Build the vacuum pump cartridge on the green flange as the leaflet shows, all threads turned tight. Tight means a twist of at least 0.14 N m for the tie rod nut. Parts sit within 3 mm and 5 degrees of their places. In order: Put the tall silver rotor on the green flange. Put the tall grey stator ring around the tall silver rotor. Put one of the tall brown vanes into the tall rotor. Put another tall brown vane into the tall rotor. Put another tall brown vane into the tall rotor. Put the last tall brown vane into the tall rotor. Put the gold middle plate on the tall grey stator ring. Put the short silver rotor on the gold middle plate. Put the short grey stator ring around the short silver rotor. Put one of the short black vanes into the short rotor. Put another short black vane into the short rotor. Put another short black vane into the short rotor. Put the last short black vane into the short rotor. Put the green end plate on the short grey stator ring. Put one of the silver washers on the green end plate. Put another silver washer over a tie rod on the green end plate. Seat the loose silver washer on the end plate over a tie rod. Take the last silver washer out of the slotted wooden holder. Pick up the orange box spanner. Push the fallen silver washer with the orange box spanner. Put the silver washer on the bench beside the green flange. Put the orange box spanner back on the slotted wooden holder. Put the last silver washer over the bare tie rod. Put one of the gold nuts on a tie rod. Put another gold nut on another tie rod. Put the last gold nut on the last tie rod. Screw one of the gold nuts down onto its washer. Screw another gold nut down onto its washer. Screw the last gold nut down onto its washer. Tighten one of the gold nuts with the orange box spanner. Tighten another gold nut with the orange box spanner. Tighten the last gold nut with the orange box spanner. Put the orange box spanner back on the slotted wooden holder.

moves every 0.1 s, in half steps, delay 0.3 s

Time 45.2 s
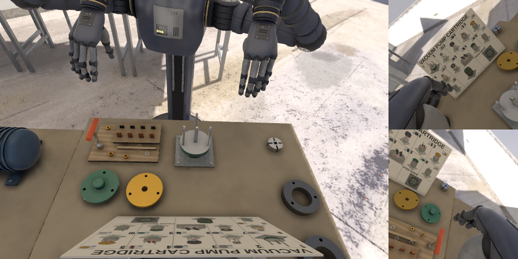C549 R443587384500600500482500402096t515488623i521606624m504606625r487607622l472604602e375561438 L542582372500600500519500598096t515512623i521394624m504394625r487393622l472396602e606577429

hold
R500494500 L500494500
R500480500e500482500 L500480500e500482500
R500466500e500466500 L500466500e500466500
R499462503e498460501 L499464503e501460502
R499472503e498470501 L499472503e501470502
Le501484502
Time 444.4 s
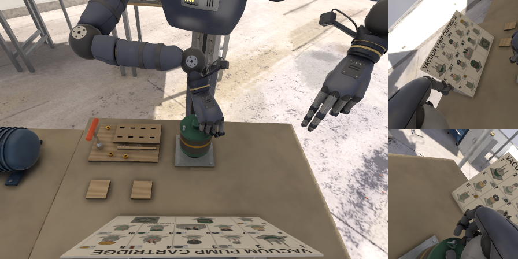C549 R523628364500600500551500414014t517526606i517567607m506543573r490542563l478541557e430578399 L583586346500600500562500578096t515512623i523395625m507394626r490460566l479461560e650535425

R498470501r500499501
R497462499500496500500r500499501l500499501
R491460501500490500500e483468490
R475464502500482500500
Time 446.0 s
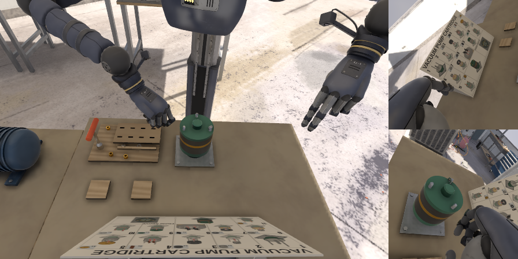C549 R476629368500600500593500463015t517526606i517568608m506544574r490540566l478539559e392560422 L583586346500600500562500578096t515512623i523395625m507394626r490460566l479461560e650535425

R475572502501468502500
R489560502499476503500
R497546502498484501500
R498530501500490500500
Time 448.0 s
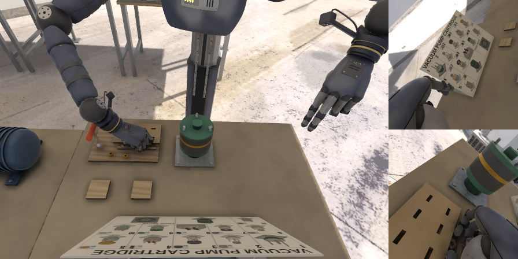C549 R462662369500600500600500501015t517526606i517568607m506544574r490540566l478539559e399576422 L583586346500600500562500578096t515512623i523395625m507394626r490460566l479461560e650535425

hold
hold
R500502500i500500501
hold
hold
Rt500505500i500495500
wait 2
Ri501495500
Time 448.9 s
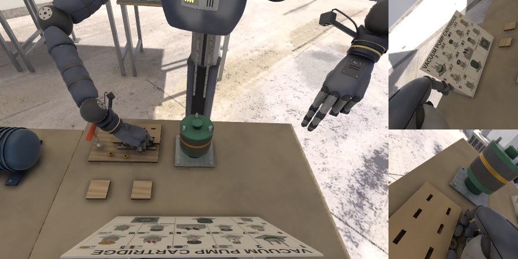C549 R462662369500600500600500501014t517526606i517567608m506544574r490540566l478539559e399576422 L583586346500600500562500578096t515512623i523395625m507394626r490460566l479461560e650535425

Rt500502500
Rt500502500i501496501
Rt500503500i500496501
Rt500504500i500496501
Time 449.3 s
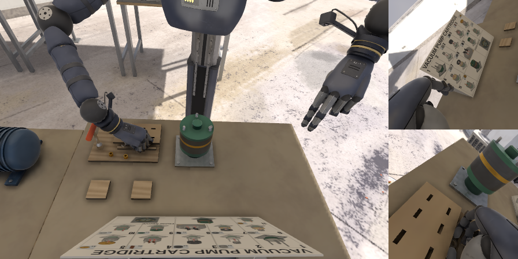C549 R462662369500600500600500501007t518530606i518561607m506544574r490540566l478539559e399576422 L583586346500600500562500578096t515512623i523395625m507394626r490460566l479461560e650535425

Rt500503500
R497504499t500501498i500498498m500500499
Rt500503497i500497497m500500497r500500497l501500497
hold
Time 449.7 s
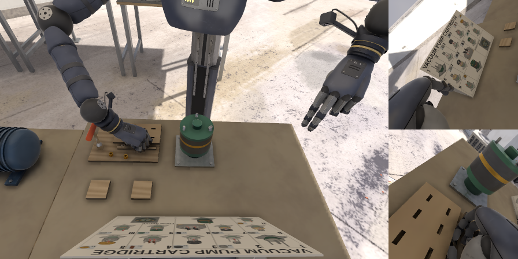C549 R462662369500600500600500501003t518533607i519558608m506544574r490540566l478539559e399576422 L583586346500600500562500578096t515512623i523395625m507394626r490460566l479461560e650535425

R498502501t500504498i501495498m500500497r500500497
R498498501i501495499m500500497r500500497l501500498
R500492500
R500488500m500500497r500500497l500500498
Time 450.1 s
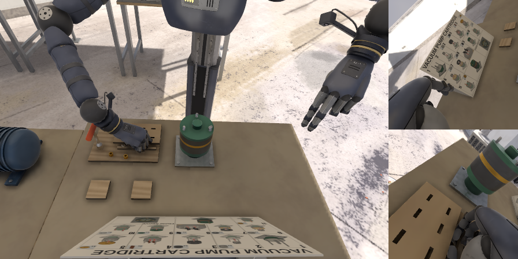C549 R462662369500600500600500501003t518533606i518559607m506544572r490540563l479539557e399576422 L583586346500600500562500578096t515512623i523395625m507394626r490460566l479461560e650535425

R500484500
R500482500m500500497r499501498l500501498
R500486500
Ri501495497m500500497r500501499
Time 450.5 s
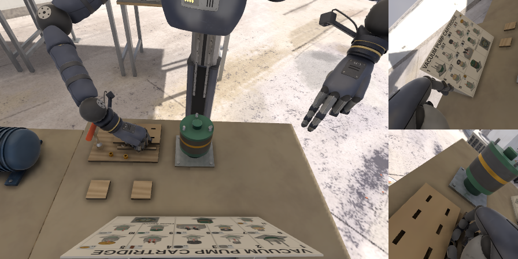C549 R461660369500600500600500501003t518533606i519558609m506544568r491540560l479539555e398575423 L583586345500600500562500578096t515512623i523395625m507394626r490460566l479461560e650535425

R500498500
Rr500501499l500501499
hold
R500494500500502500500
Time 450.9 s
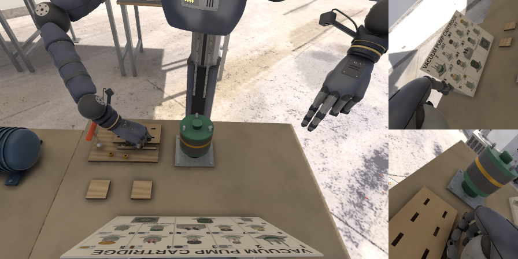C549 R462658369500600500600500501003t518533607i519558608m506544565r490541559l479540553e398574423 L583586346500600500562500578096t515512623i523395625m507394626r490460566l479461560e650535425

R500480500500506500500
R502466499500514500500
R504458499500522500500e478468510
R510452500500530500500
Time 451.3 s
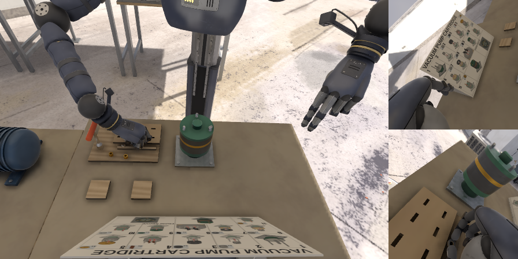C549 R462656369500600500600500499003t518533607i519558608m506544564r490542558l478541552e397573423 L583586345500600500562500578096t515512623i523395625m507394626r490460566l479461560e650535425

R519444499499536498500
R529444497500542500500
R539444493501546502500
R550446492500546500500
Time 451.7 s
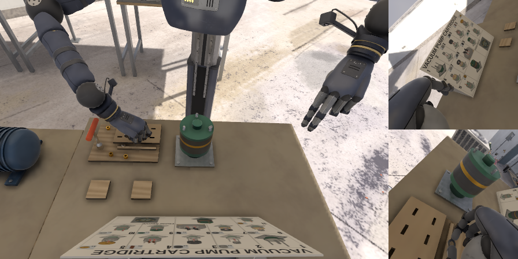C549 R464645369500600500597500478003t518533607i519558608m506544564r490542558l478541552e392566426 L583586346500600500562500578096t515512623i523395625m507394626r490460566l479461560e650535425

R562450492502548499500
R569456492502548499500
R571458491500548500500
R573458489500550500500
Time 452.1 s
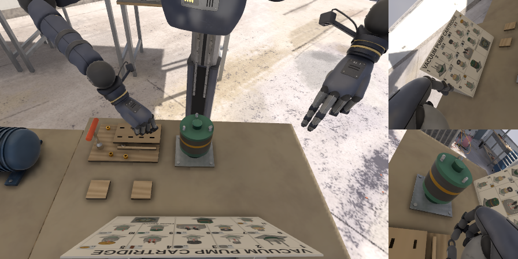C549 R475633367500600500584501446003t518533607i519558608m506544564r490542558l478541552e392561423 L583586346500600500562500578096t515512623i523395625m507394626r490460566l479461560e650535425

R571456488500550500500
R567458488497546499500
R561464490497542499500
R549476493500538500500
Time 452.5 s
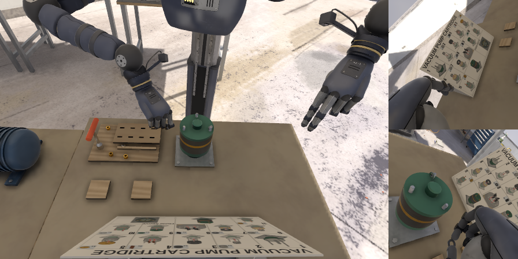C549 R488625365500600501563501422003t518533607i519558608m506544564r490542558l478541552e401568415 L583586346500600500562500578096t515512623i523395625m507394626r490460566l479461560e650535425

R534496496500532500500e547516470
R518512498500522500500
R506522501500512500500
R498520501500506500500
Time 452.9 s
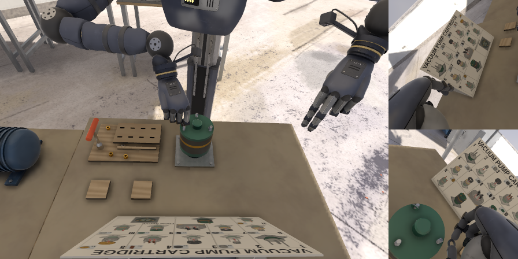C549 R501618363500600500536500407003t518533607i519558608m506544564r490542558l478541552e414573406 L583586345500600500562500578096t515512623i523395625m507394626r490460566l479461560e650535425

hold
hold
hold
hold
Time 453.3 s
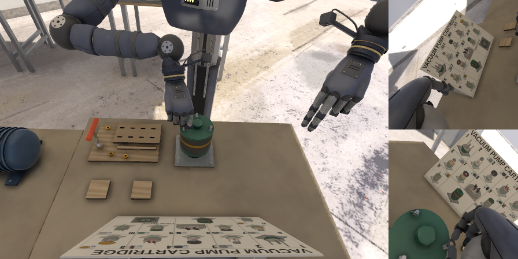C549 R502622363500600500528500404003t518533607i519558608m506544564r490542558l478541552e416576406 L583586346500600500562500578096t515512623i523395625m507394626r490460566l479461560e650535425

R500500500
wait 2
R500506500
R500510500
R500510500
R500506500
